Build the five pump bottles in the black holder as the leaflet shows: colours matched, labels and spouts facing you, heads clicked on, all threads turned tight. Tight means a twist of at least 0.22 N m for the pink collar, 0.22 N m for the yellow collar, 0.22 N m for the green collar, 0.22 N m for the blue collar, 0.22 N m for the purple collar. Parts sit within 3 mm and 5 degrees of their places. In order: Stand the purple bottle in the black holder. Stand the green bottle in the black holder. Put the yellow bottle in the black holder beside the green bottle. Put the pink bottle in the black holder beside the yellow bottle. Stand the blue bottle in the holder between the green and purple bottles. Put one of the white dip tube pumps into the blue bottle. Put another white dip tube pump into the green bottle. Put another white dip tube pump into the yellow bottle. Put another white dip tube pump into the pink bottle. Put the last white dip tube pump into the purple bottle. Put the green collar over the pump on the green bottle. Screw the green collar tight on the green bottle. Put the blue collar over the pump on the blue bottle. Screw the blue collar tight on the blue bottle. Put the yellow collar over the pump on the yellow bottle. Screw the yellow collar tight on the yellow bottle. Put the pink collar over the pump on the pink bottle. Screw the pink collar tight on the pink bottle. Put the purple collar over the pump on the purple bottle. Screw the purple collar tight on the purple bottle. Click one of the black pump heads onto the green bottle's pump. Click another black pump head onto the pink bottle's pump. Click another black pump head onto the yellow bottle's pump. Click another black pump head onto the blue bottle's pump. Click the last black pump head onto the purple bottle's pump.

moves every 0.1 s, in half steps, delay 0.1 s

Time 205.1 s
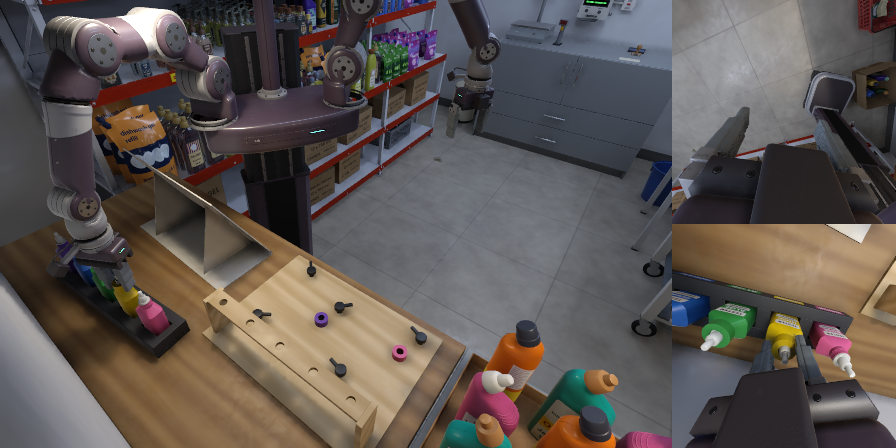C539 R380657390500600500599500486033e392539422 L594618506499600500407499463094e549508512

R498498501499408498500
R498498501499390498500
R501498502500388500500
R501498502500388500500
R499500503499388498500
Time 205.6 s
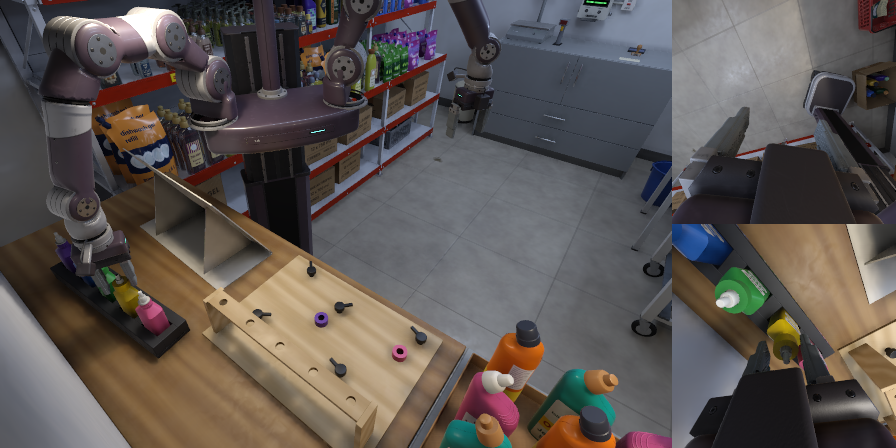C539 R380657390500600500583500556045e392539422 L594618506499600500407499463094e549508512

R498500501499388498500
R498498501500388500500
R499498503500386500500
R499498503500388500500
R499498503500388500500
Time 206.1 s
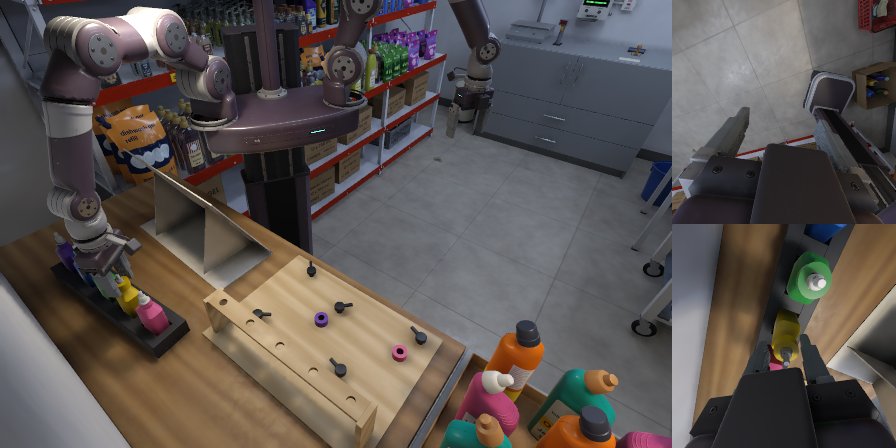C539 R380657390500600500494500600045e392539422 L594618506499600500407499463094e549508512

R501498502502388499500
R498500501502388499500
R498500501499388498500
R499498503499388498500
R499498503500388500500
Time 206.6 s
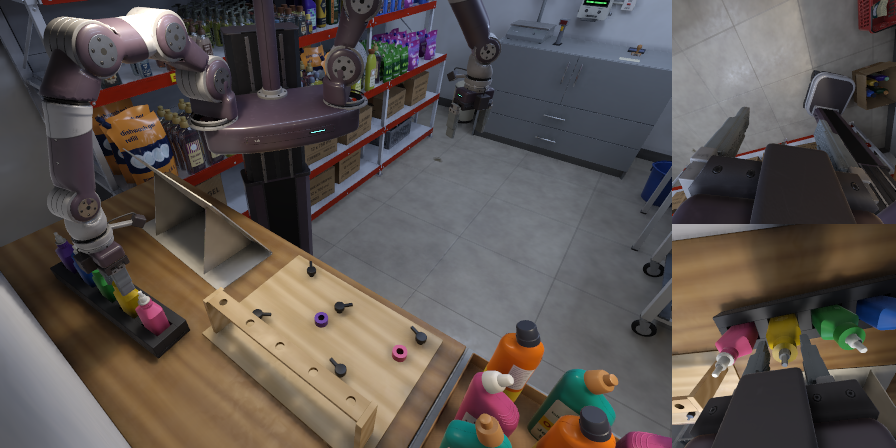C539 R380657390500600500411500546045e392539422 L594618506499600500407499463094e549508512

R499498503500386500500
R500498500500388500500
R500498500500388500500
R499500503500388500500
R499500503500388500500
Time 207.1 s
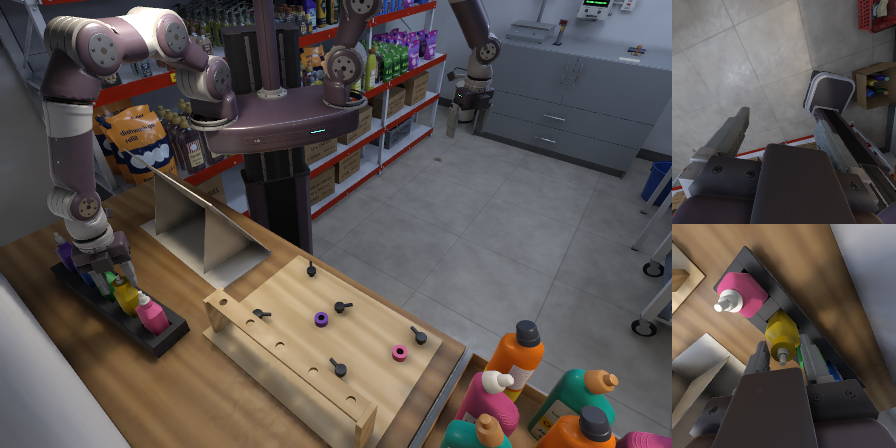C539 R380657390500600500415500447045e392539422 L594618506499600500407499463094e549508512

R498498501499388498500
R498498501499388498500
R499498503500388500500
R501498502500386500500
R501498502499386498500
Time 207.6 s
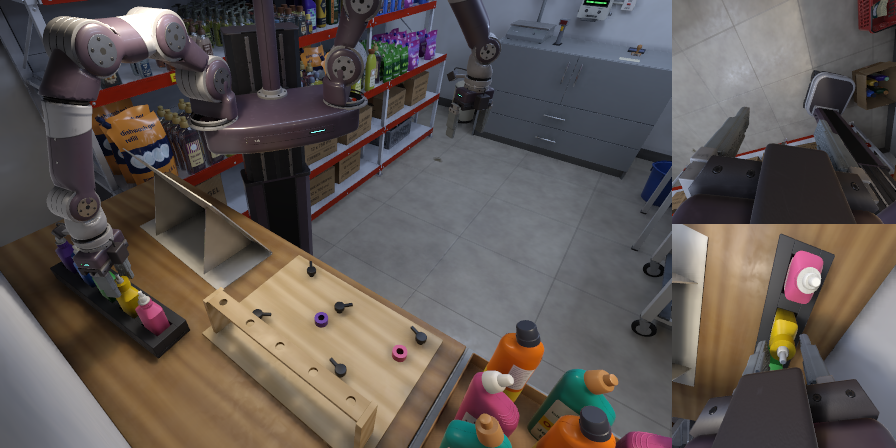C539 R380657390500600500502500400045e392539422 L594618506499600500407499463094e549508512

R499498503499388498500
R499498503500396500500
R498498501500434500500
hold
hold
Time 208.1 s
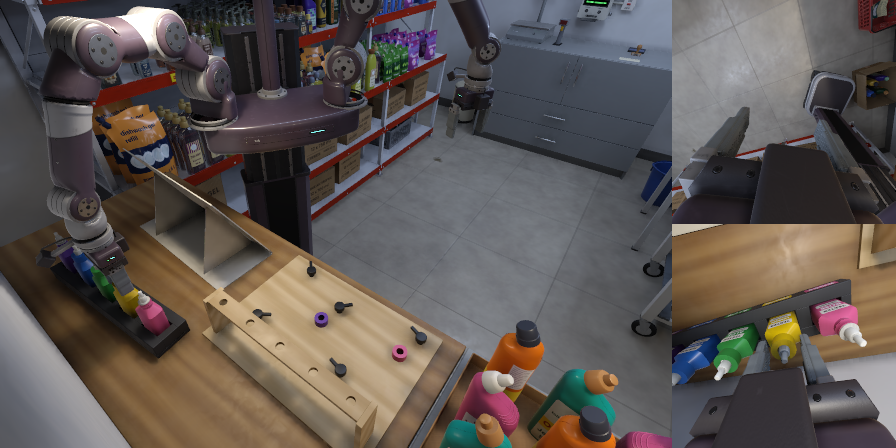C539 R380657390500600500580500440045e392539422 L594618506499600500407499463094e549508512

hold
R501500502498546501481
R501500502498592501500
R499498503500610500500
R499498503500612500500
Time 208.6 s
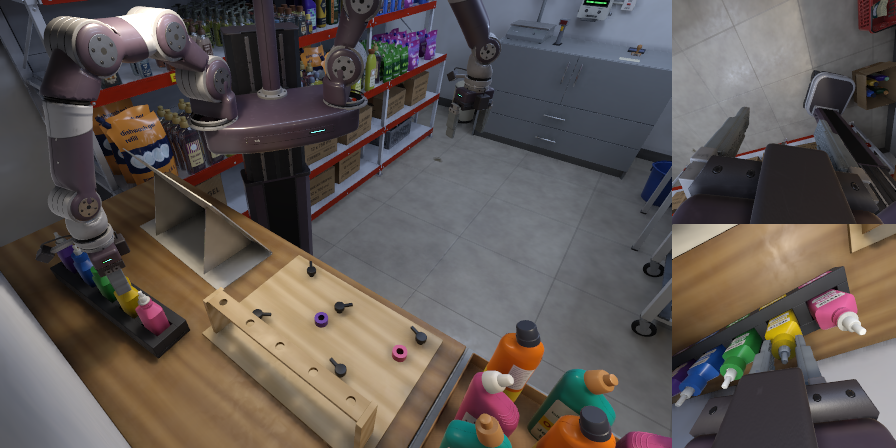C539 R380657390500600500558500418032e392539422 L594618506499600500407499463094e549508512

R499500503500614500500
R501500502500612500500
R500500500500612500490
R500498500500612500500
R500500500500612500500
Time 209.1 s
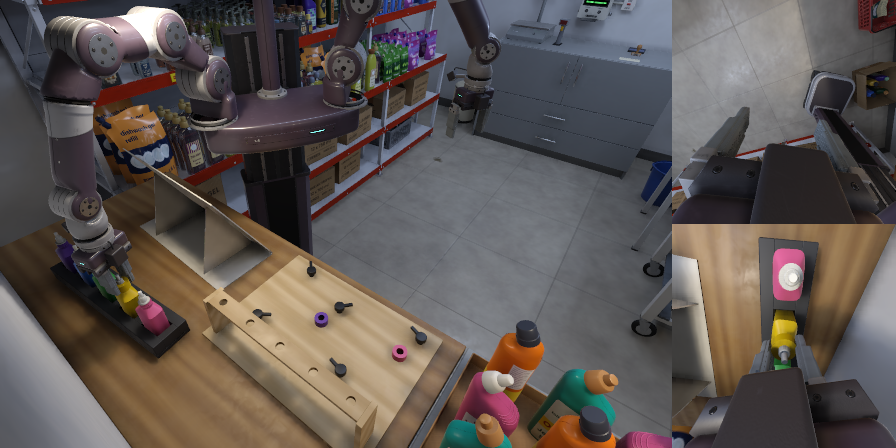C539 R380657390499600500460499409033e392539422 L594618506499600500407499463094e549508512

R500500500500614500500
R501500502500614500500
R499500503500612500500
R499500503500612500500
R498500501500614500500
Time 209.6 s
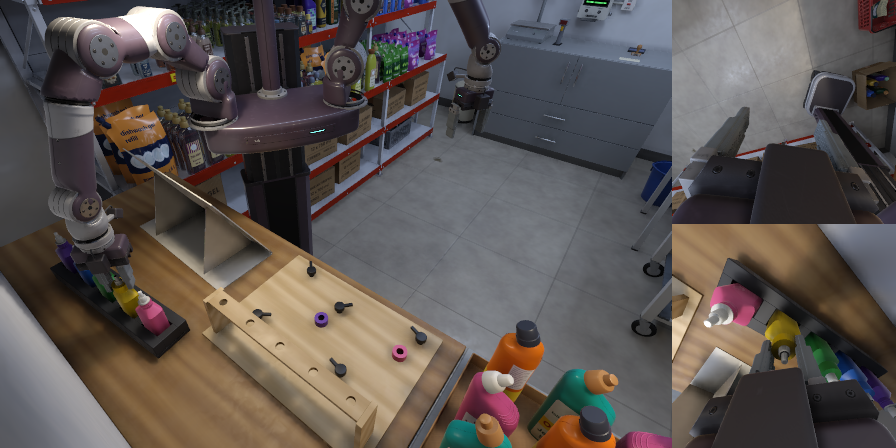C539 R380657390499600501401499488033e392539422 L594618506499600500407499463094e549508512

R500500500498612501500
R501500502498612501500
R501500502498612501500
R498498501499612498500
R498498501499614498500
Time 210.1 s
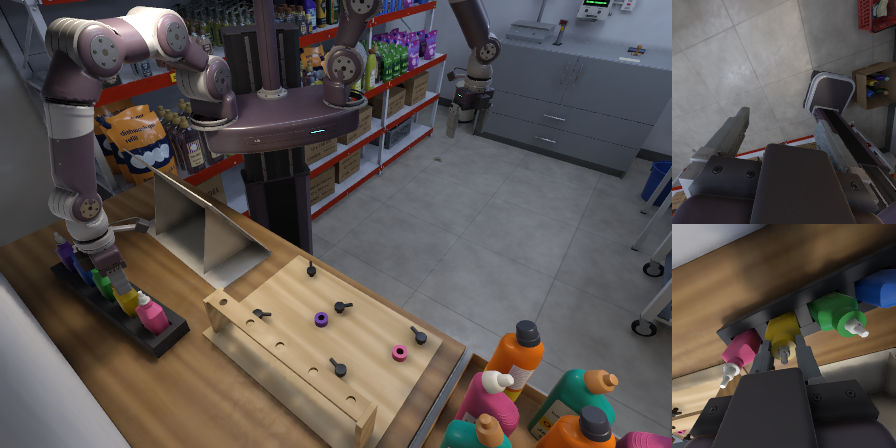C539 R380658390499600501439499579033e393540422 L594618506499600500407499463094e549508512

R500500500498614501500
R500500500498612501500
R500500500498612501500
R500498500498612501500
R500498500498612501500
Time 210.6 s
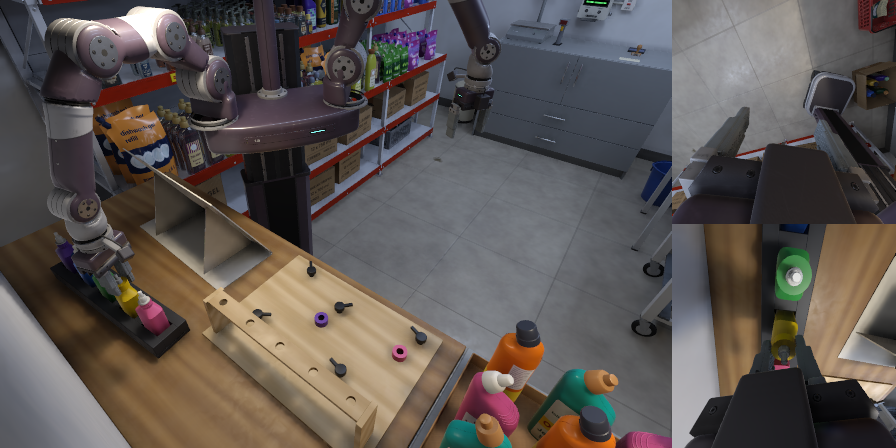C539 R380658390500600501537499593033e392540422 L594618506499600500407499463094e549508512

R498498501498612501500
R498500501498612501500
R498500501498612501500
R498500501498606501500
R498498501500566500500
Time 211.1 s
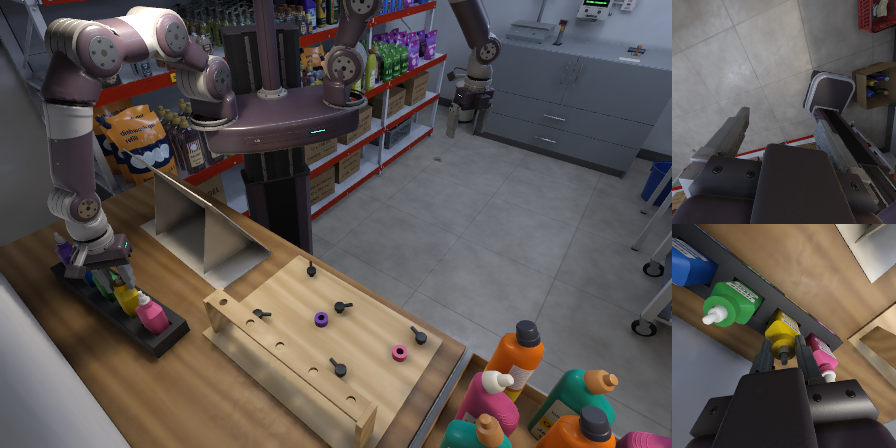C539 R380658390501600500599499516033e392540422 L594618506499600500407499463094e549508512

R498498501500524500500
hold
hold
R501498502498452501512
R500498500498404501500
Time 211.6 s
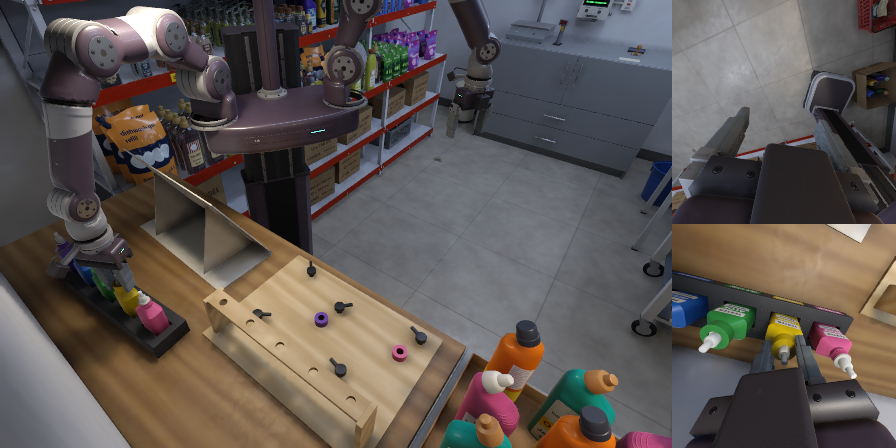C539 R380658390501600500599499486033e392540422 L594618506499600500407499463094e549508512

R499498503500384500500
R499498503500384500500
R499498503500384500500
R499500503500384500500
R498500501499382498500
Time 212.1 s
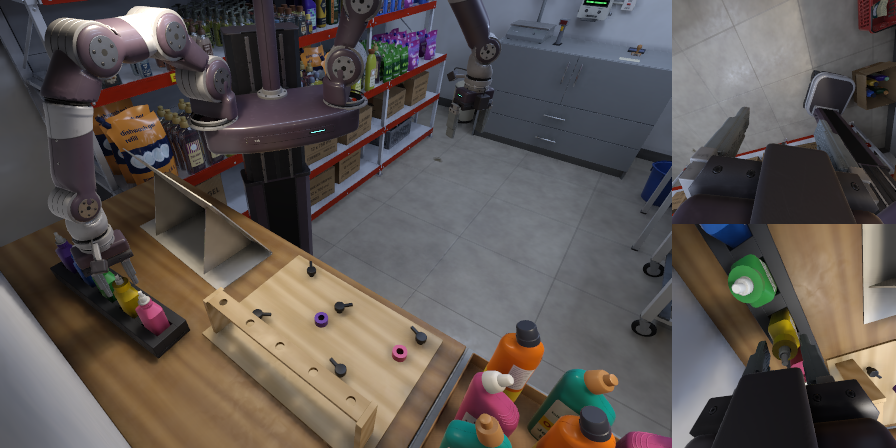C539 R380658390500600500567500574045e392540422 L594618506499600500407499463094e549508512

R498498501499382498500
R499498503500384500500
R501498502500384500500
R501498502500384500500
R498498501500384500500
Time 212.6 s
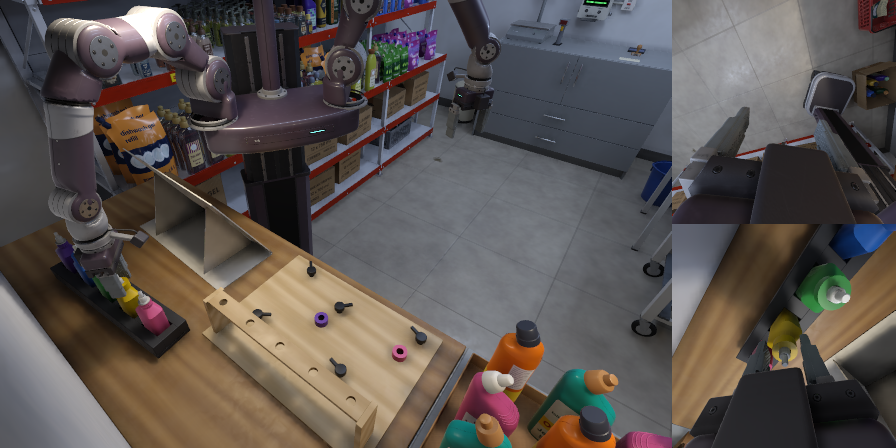C539 R380658390500600500466500594045e392540422 L594618506499600500407499463094e549508512

R498498501502384499500
R498498501502390499500
R499500503500430500500
hold
hold
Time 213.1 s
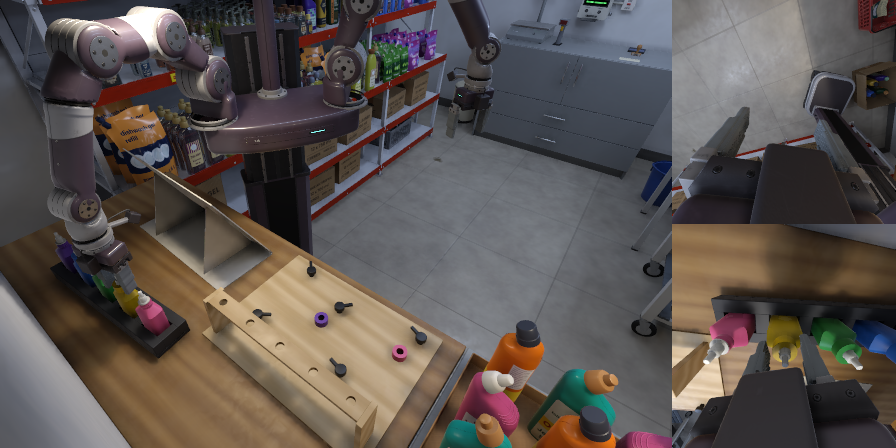C539 R380658390500600500404500528045e392540422 L594618506499600500407499463094e549508512

R499498503500500500500
hold
hold
R500498500499548498481
R500498500499594498500
R498498501500614500500
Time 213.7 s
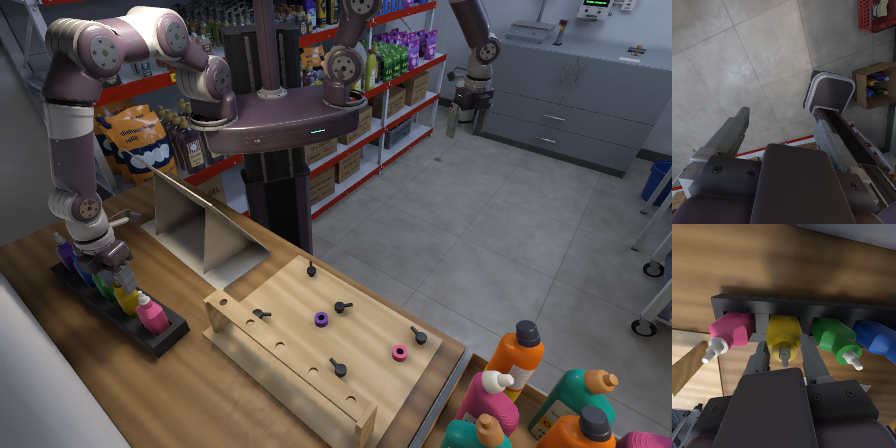C539 R380658390500600500408500539043e392540422 L594618506499600500407499463094e549508512

R499498503500616500500
R501500502500616500500
R501500502500614500500
R501500502500614500490
R501500502500616500500
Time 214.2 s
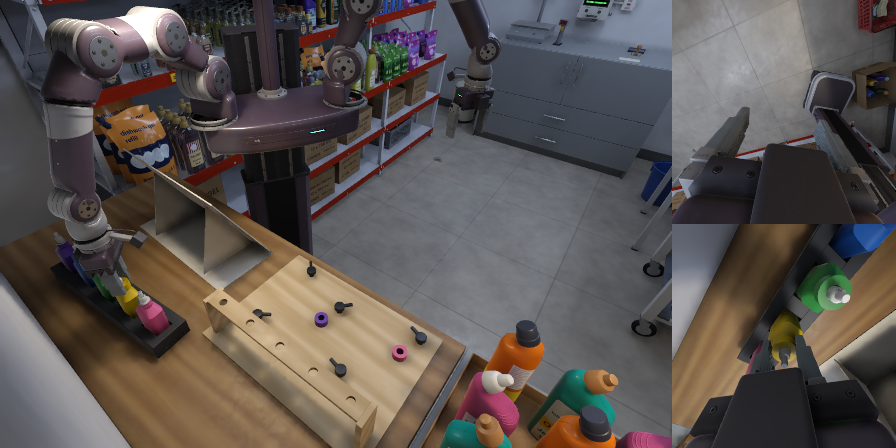C539 R380658390500600500488500599033e392540422 L594618506499600500407499463094e549508512

R501500502500616500500
R500500500500614500500
R500500500500614500500
R498500501500610500500
R499498503500582500490
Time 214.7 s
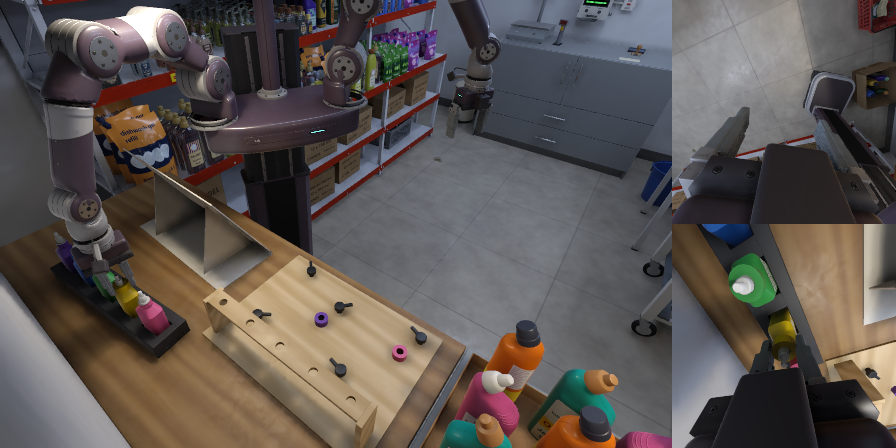C539 R380658390500600500580500560032e392540422 L594618506499600500407499463094e549508512

R499498503500548500490
R499498503501522502490
R499498503499508503490
R500498500498502501490
hold
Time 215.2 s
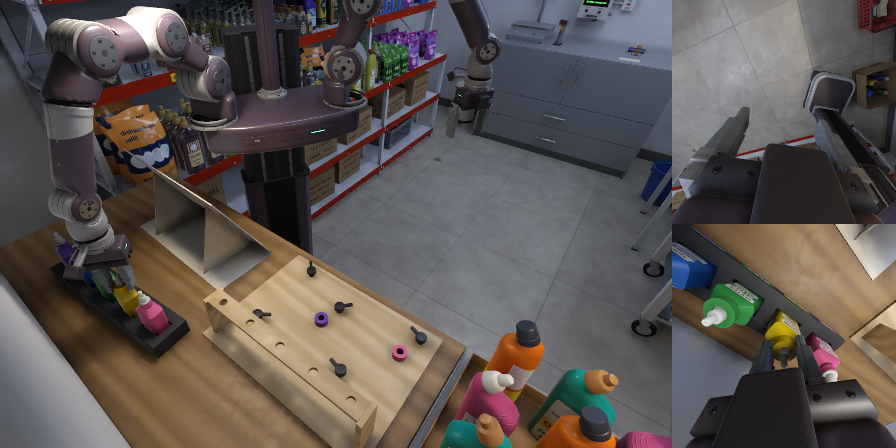C539 R380658390500600500597500522033e392540422 L594618506499600500407499463094e549508512

R498498501
hold
hold
R498498501500514500500
R498498501500526500500
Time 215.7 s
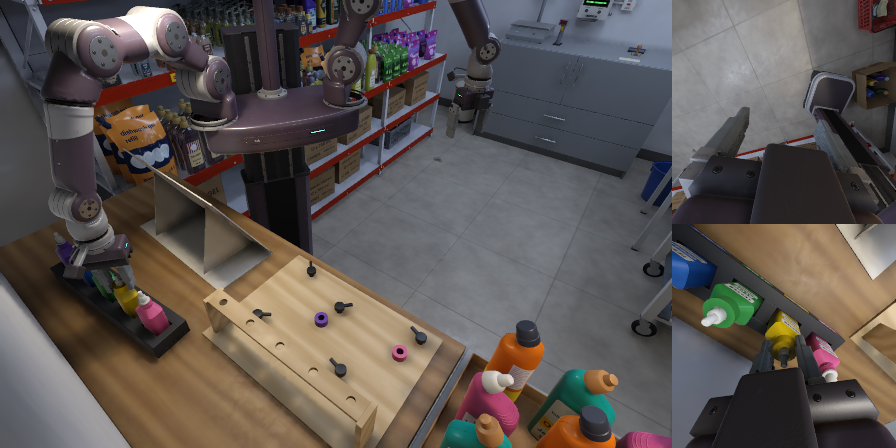C539 R380658390500600500597500523033e392540422 L594618506499600500407499463094e549508512

R498498501500522500500
hold
hold
R501498502500458500513
R501498502500416500500
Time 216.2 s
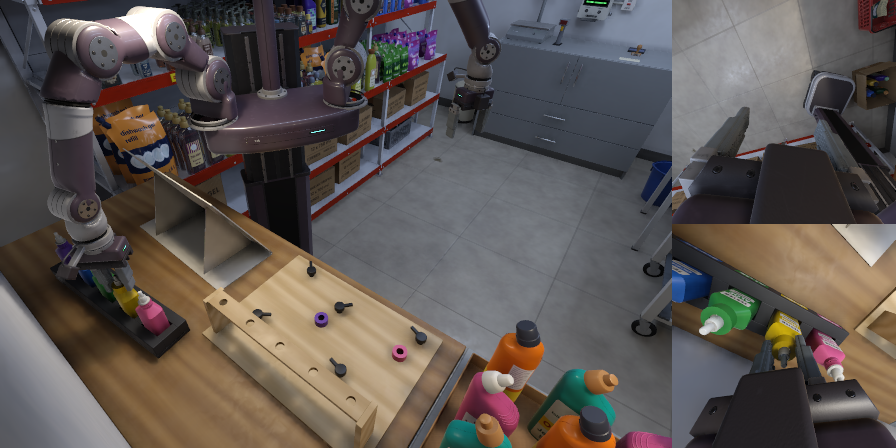C539 R380658390500600500599500510032e392540422 L594618506499600500407499463094e549508512

R499500503500398500500
R499500503499396498500
R499498503499396498500
R499498503500398500500
R499498503500398500500
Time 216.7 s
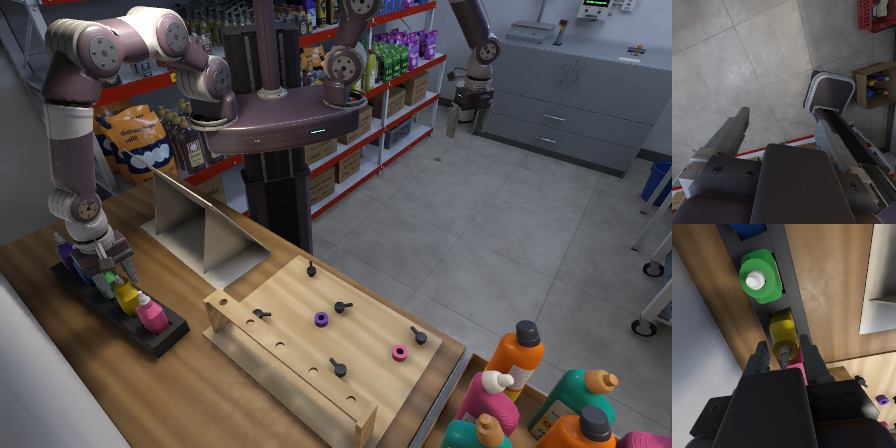C539 R380658390500600500556500583045e392540422 L594618506499600500407499463094e549508512

R499498503499396498500
R498498501499396498500
R498500501500404500500
R501500502500440500500
R501498502500478500500
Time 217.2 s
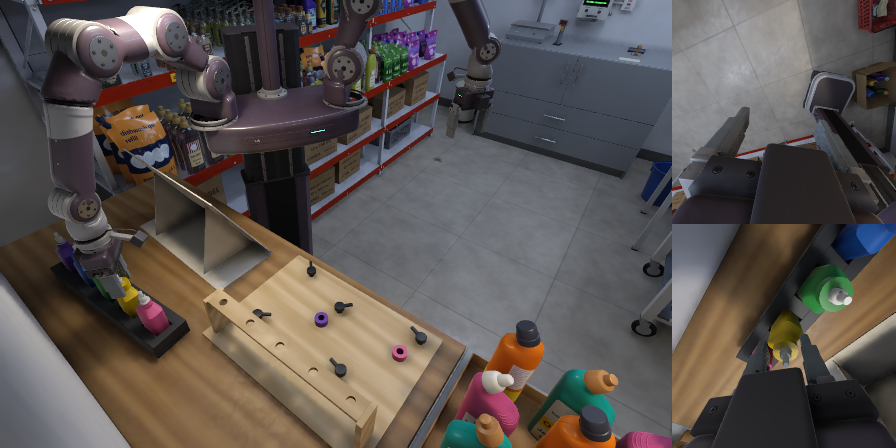C539 R380658390500600500467500595045e392540422 L594618506499600500407499463094e549508512

R499498503500496500500
hold
hold
R500498500500548500480
R500498500500594500500
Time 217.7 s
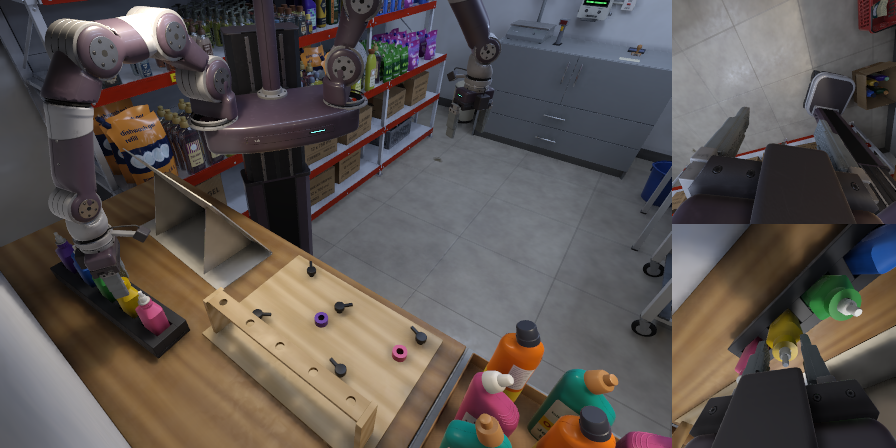C539 R380658390500600500458500591045e392540422 L594618506499600500407499463094e549508512

R498498501500612500500
R499498503500614500500
R499498503500614500500
R499498503501614502500
R498498501501614502500
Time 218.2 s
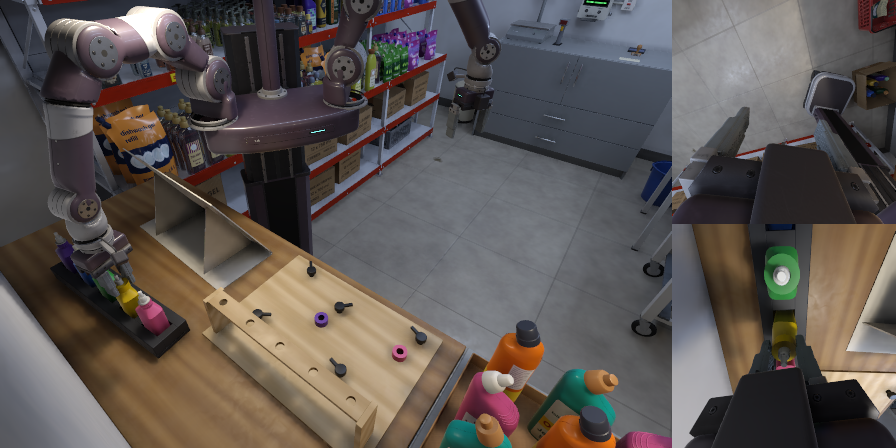C539 R380658390501600500550500587033e392540422 L594618506499600500407499463094e549508512

R500498500498610501500
R500498500498580501490
R499498503498546501500
R499500503500522500500
hold
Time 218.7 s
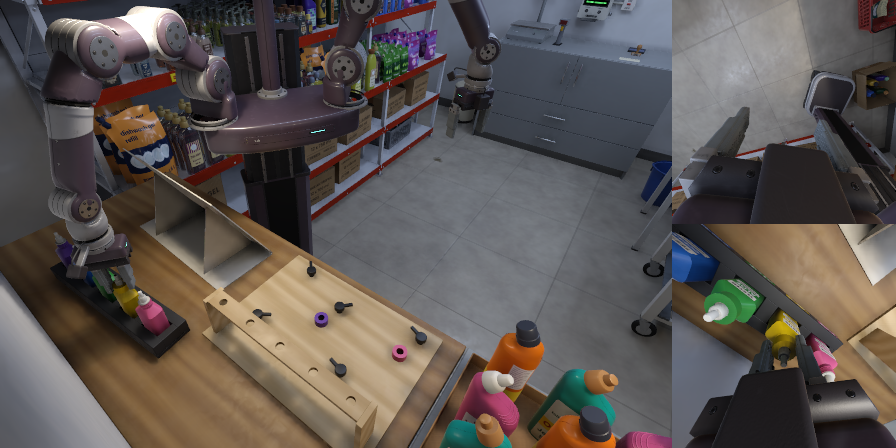C539 R380658390500600500597500526033e392540422 L594618506499600500407499463094e549508512

hold
R498498501500516500500
R498498501500526500500
R500500500500520500500
hold
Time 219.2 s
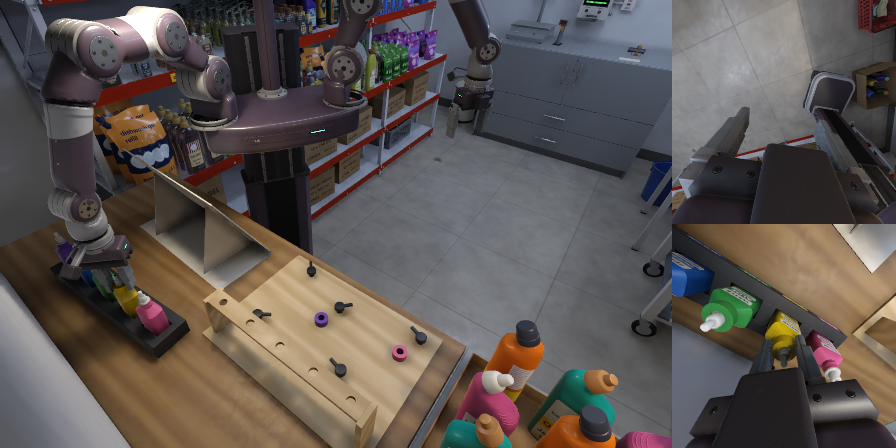C539 R380658390500600500599500514033e392540422 L594618506499600500407499463094e549508512

hold
R499498503
R499498503500494500513
R499500503500458500500
R499500503500418500500
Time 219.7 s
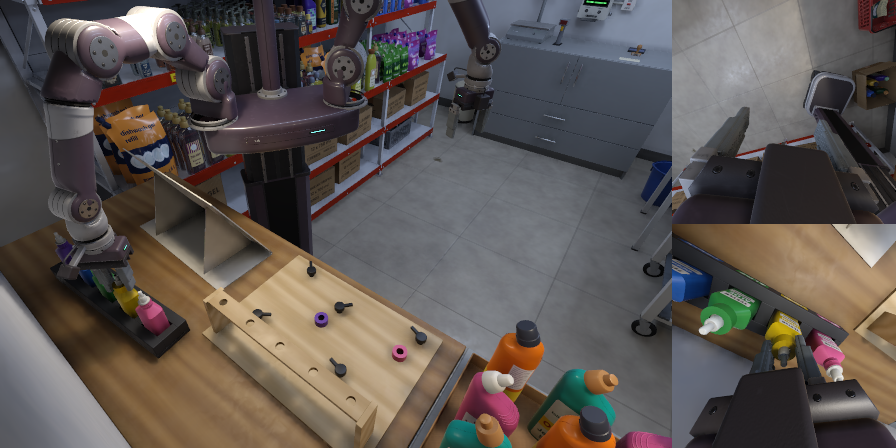C539 R380658390500600500599500512034e392540422 L594618506499600500407499463094e549508512

R499498503499398498500
R498498501499394498500
R498498501500394500500
R501498502500394500500
R501498502500394500500
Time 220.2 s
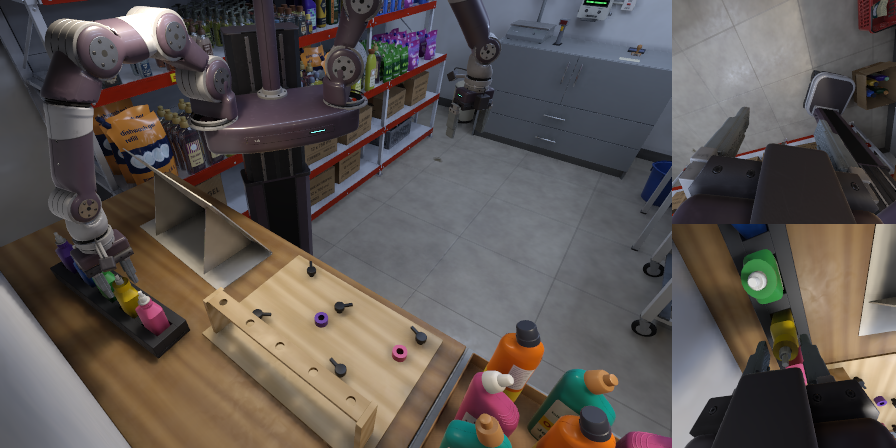C539 R380658390500600500555500584045e392540422 L594618506499600500407499463094e549508512

R498498501500394500500
R498498501500394500500
R499498503501394497500
R499498503501394497500
R498498501500394500500
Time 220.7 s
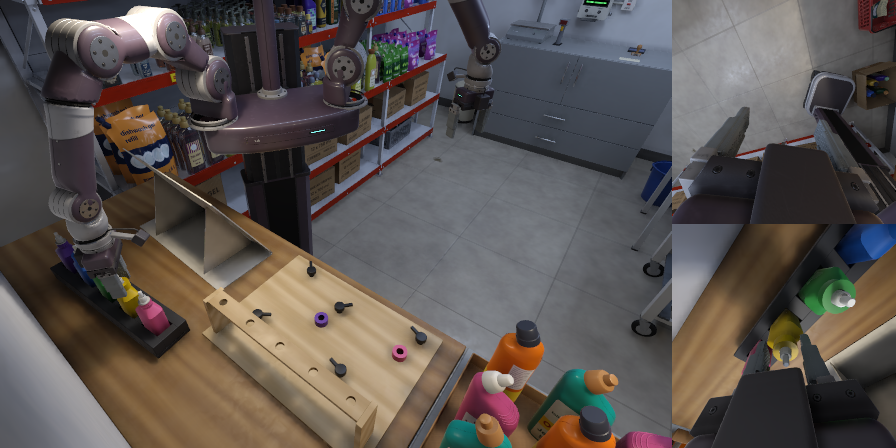C539 R380658390500600500461500592045e392540422 L594618506499600500407499463094e549508512

R499500503500394500500
R501500502500394500500
R501498502500394500500
R499498503500402500500
R499498503500438500500
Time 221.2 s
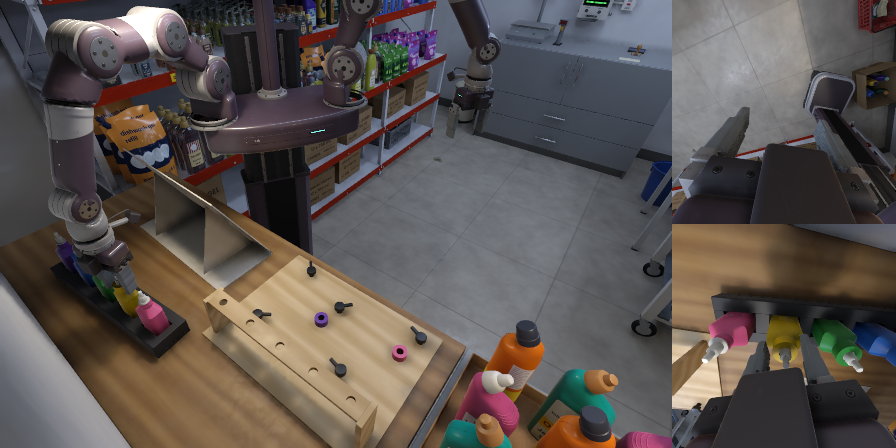C539 R380658390500600500402500519045e392540422 L594618506499600500407499463094e549508512

hold
hold
R498498501500500500500
hold
hold
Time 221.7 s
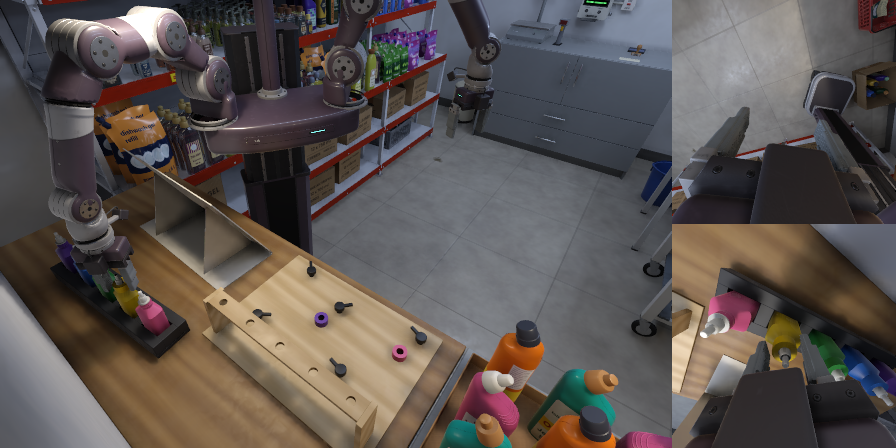C539 R380658390500600500400500491045e392540422 L594618506499600500407499463094e549508512

R499500503500546500480
R499500503500592500500
R499498503500612500500
R498498501500614500500
R501498502498614501500
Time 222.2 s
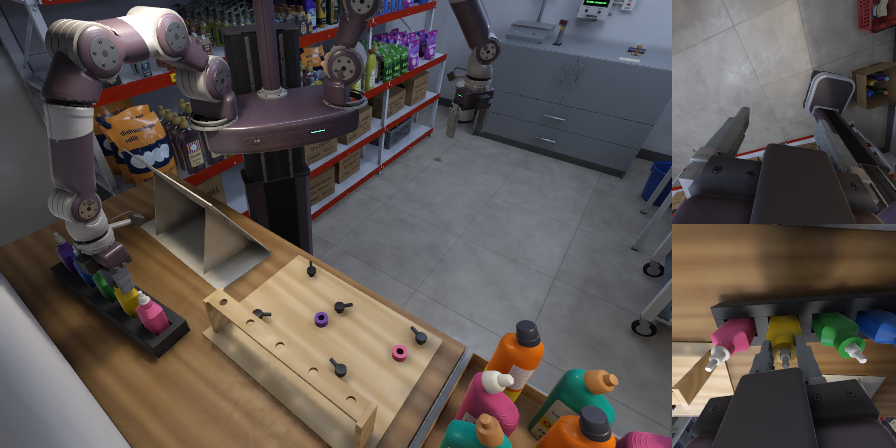C539 R380658390500600501414500552033e392540422 L594618506499600500407499463094e549508512

R500498500498614501500
R501498502500614500490
R498498501500614500490
R498498501500614500490
R500498500498614501490
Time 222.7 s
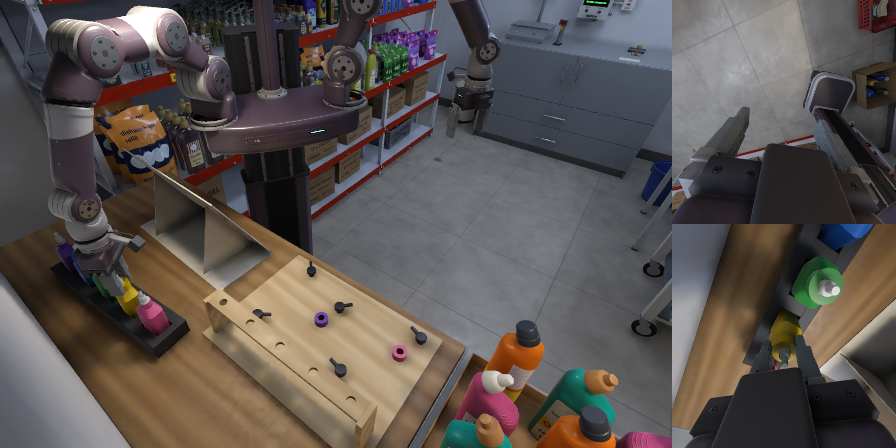C539 R380658390500600500500500600032e392540422 L594618506499600500407499463094e549508512

R501498502498616501500
R501498502498614501500
R499500503500614500500
R498500501500608500500
R498498501500580500500
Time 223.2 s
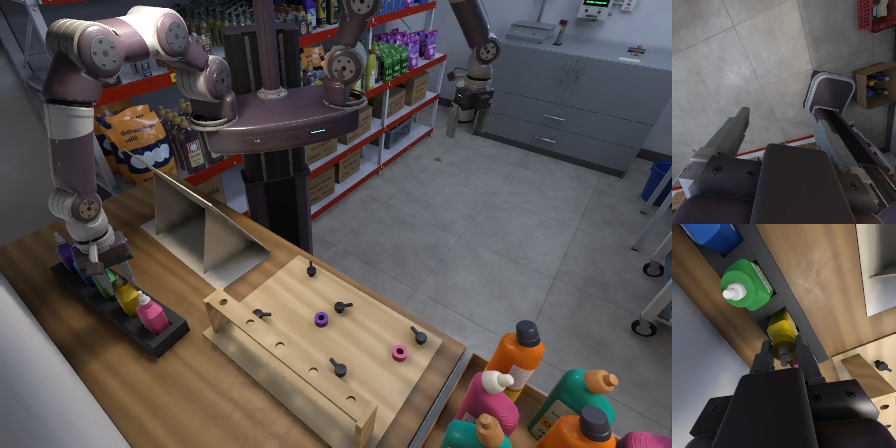C539 R380658390500600500586500551032e392540422 L594618506499600500407499463094e549508512

R499498503500548500500
R499498503500522500500
hold
hold
R500498500498516501500
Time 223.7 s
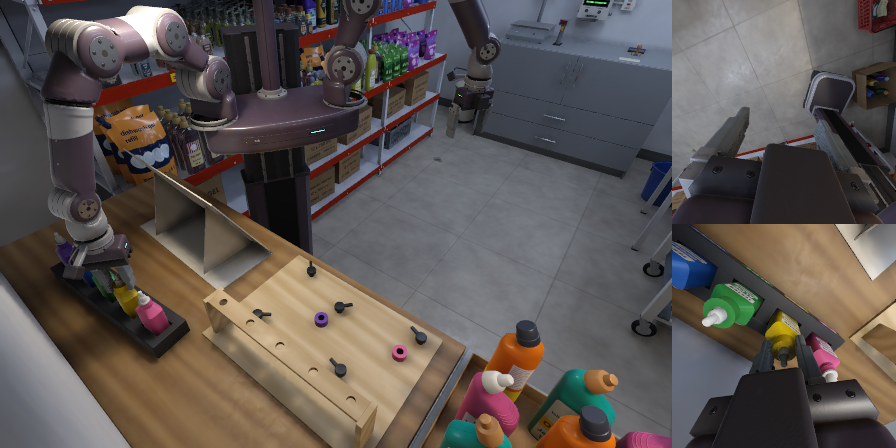C539 R380658390500600500597500523033e392540422 L594618506499600500407499463094e549508512

R500498500498528501500
R499498503500520500500
R499498503500508500500
hold
hold
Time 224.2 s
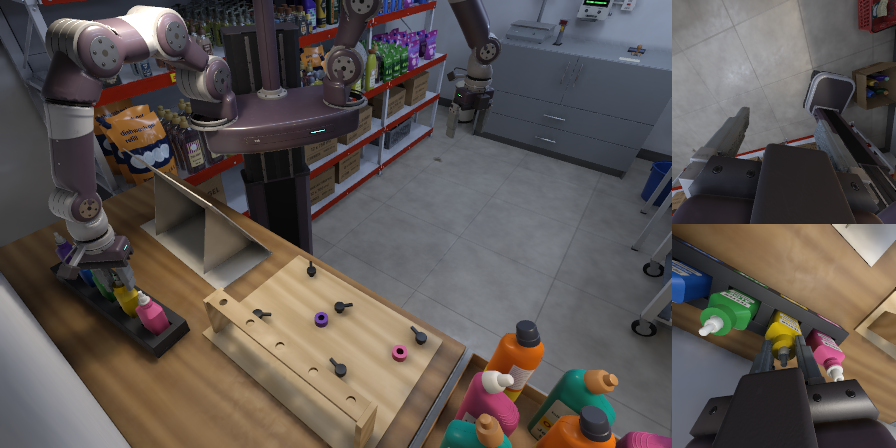C539 R380658390500600500600500510032e392540422 L594618506499600500407499463094e549508512

R498498501500514500500
R498498501500524500500
R498500501500520500500
hold
hold
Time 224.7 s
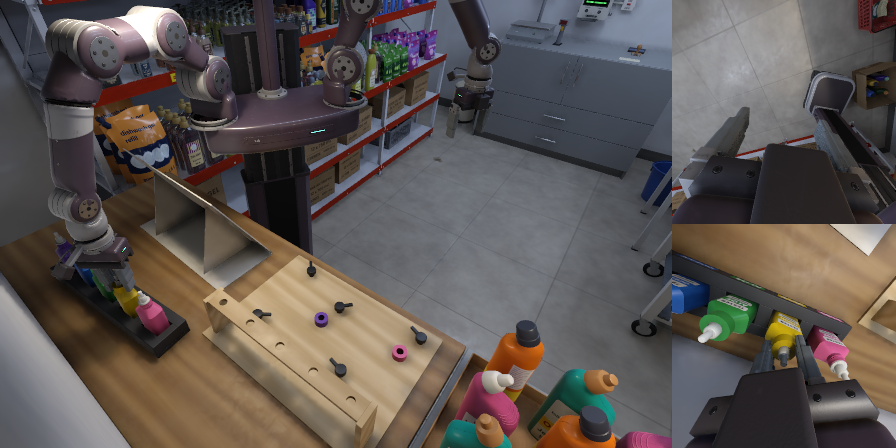C539 R380658390500600500600500499032e392540422 L594618506499600500407499463094e549508512

R499498503500502500522
hold
hold
hold
hold
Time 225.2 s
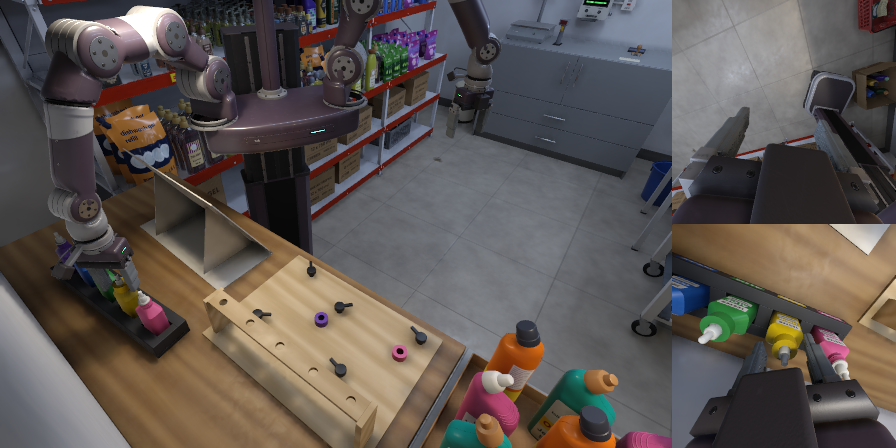C539 R380658390500600500600500498054e392540422 L594618506499600500407499463094e549508512

R501486502
R501472502
R498452501
R501438502500498500500
R521438503500480500500
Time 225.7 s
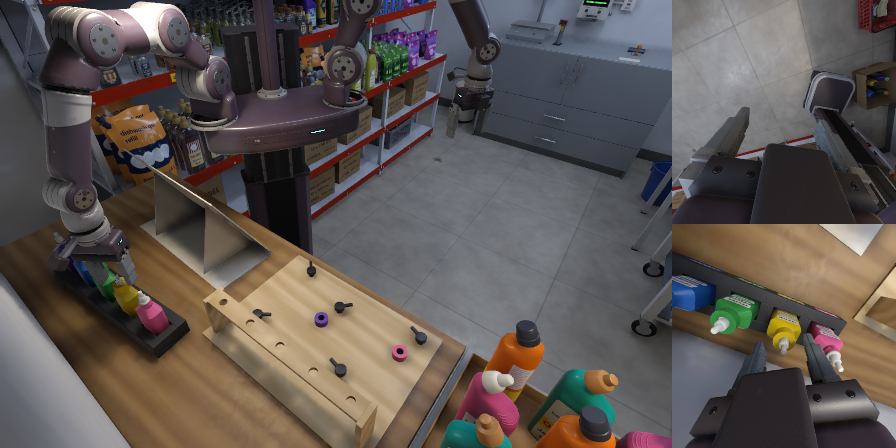C539 R380651390500600500600500498054e393536424 L594618505499600500407499463094e549508512

R545452504500456500500
R577476505502426499500
R600498504502402499500
R612510503502388499500
R615514504501384497500
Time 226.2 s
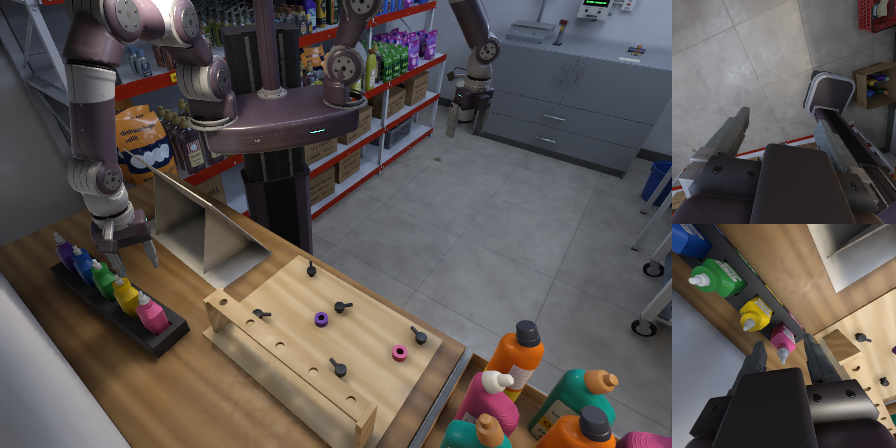C539 R398644391499600500583501555054e404527427 L594618506499600500407499463094e549508512

R613514505501384497500
R610514504499386498500
R608514504501386497500
R605514503501386497500
R599514502501390497500
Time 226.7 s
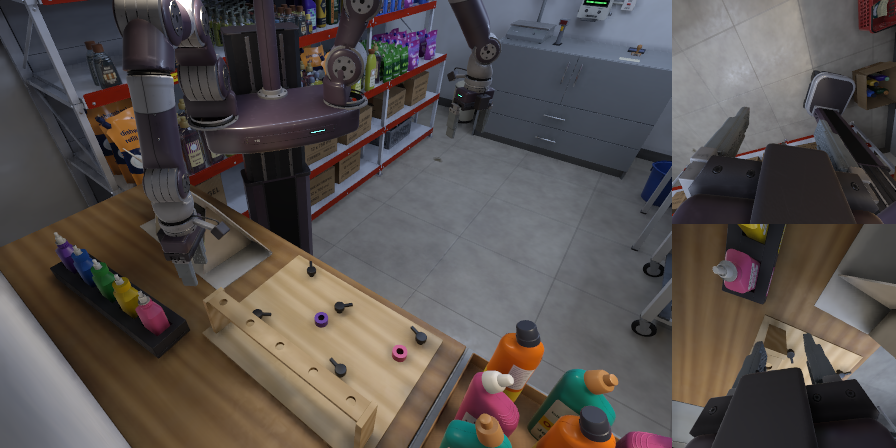C539 R428647392499600500493500600054e422528424 L595618506499600500407499463094e549508512

R589514501501400497500
R568510501501422497500
R544506502501448497500
R520502501501474497500
hold
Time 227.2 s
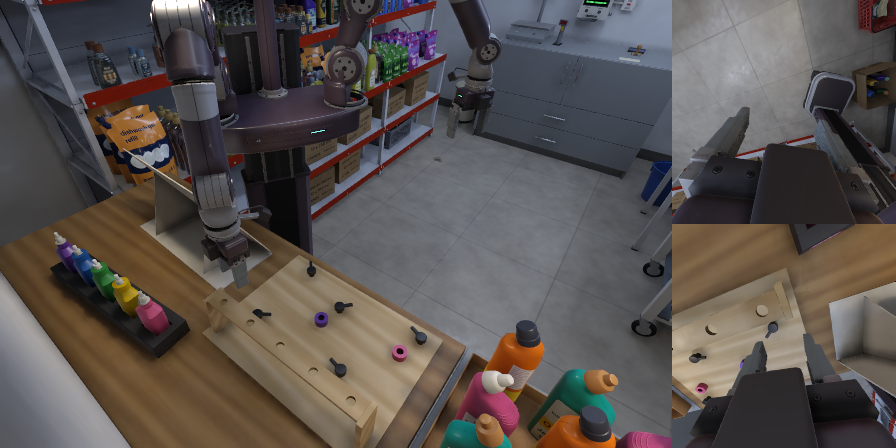C539 R446650392499600500430499571054e435532424 L595618506499600500407499463094e549508512

R498500501499500498500
hold
hold
B501500500
B507504500
